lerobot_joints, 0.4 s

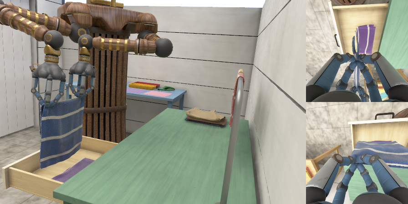R joints 87 102 -105 129 80 -72 -37, 503 -502 1068, 10 -14 -98, 16 98 -12, 10, tips 0 -15 177, 13 -3 177, -2 14 177, -14 3 178. L joints -12 83 -91 107 74 -86 21, 370 -317 1067, 10 -14 -98, 17 98 -12, 5, tips 0 15 177, 14 -4 176, 1 -10 174, -9 2 174. Torso joints 422. Base. Camera 1643 -673 1343, -82 53 -22, 53 85 7
{"right_j1.pos": 86.8, "right_j2.pos": 102.2, "right_j3.pos": -104.9, "right_j4.pos": 128.7, "right_j5.pos": 79.7, "right_j6.pos": -71.9, "right_j7.pos": -37.2, "right_grip.pos": 5, "right_thumb_x.pos": 0.0, "right_thumb_y.pos": -15.4, "right_thumb_z.pos": 177.5, "right_index_x.pos": 12.9, "right_index_y.pos": -3.4, "right_index_z.pos": 176.6, "right_middle_x.pos": -2.5, "right_middle_y.pos": 14.3, "right_middle_z.pos": 176.9, "right_ring_x.pos": -14.2, "right_ring_y.pos": 2.7, "right_ring_z.pos": 177.6, "left_j1.pos": -12.3, "left_j2.pos": 83.5, "left_j3.pos": -91.4, "left_j4.pos": 107.5, "left_j5.pos": 73.9, "left_j6.pos": -86.5, "left_j7.pos": 20.8, "left_grip.pos": 3, "left_thumb_x.pos": 0.0, "left_thumb_y.pos": 14.7, "left_thumb_z.pos": 177.4, "left_index_x.pos": 14.2, "left_index_y.pos": -3.8, "left_index_z.pos": 176.4, "left_middle_x.pos": 0.9, "left_middle_y.pos": -9.7, "left_middle_z.pos": 174.0, "left_ring_x.pos": -9.1, "left_ring_y.pos": 1.7, "left_ring_z.pos": 174.1, "t1.pos": 422.4, "forward.pos": 0.0, "left.pos": 0.0, "turn_left.pos": 0.0}

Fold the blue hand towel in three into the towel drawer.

{"right_j1.pos": 86.7, "right_j2.pos": 101.0, "right_j3.pos": -106.5, "right_j4.pos": 128.9, "right_j5.pos": 77.7, "right_j6.pos": -71.0, "right_j7.pos": -39.2, "right_grip.pos": 0, "right_thumb_x.pos": 0.0, "right_thumb_y.pos": -8.3, "right_thumb_z.pos": 173.4, "right_index_x.pos": 3.1, "right_index_y.pos": 0.1, "right_index_z.pos": 170.6, "right_middle_x.pos": 0.5, "right_middle_y.pos": 3.3, "right_middle_z.pos": 170.9, "right_ring_x.pos": -2.7, "right_ring_y.pos": 0.4, "right_ring_z.pos": 170.2, "left_j1.pos": -13.5, "left_j2.pos": 82.7, "left_j3.pos": -92.7, "left_j4.pos": 107.4, "left_j5.pos": 72.6, "left_j6.pos": -86.2, "left_j7.pos": 25.0, "left_grip.pos": 0, "left_thumb_x.pos": 0.0, "left_thumb_y.pos": 8.2, "left_thumb_z.pos": 173.8, "left_index_x.pos": 3.8, "left_index_y.pos": 0.1, "left_index_z.pos": 170.9, "left_middle_x.pos": 0.0, "left_middle_y.pos": -4.4, "left_middle_z.pos": 170.8, "left_ring_x.pos": -3.7, "left_ring_y.pos": -0.5, "left_ring_z.pos": 171.0, "t1.pos": 422.3, "forward.pos": -0.1, "left.pos": -0.1, "turn_left.pos": 0.0}
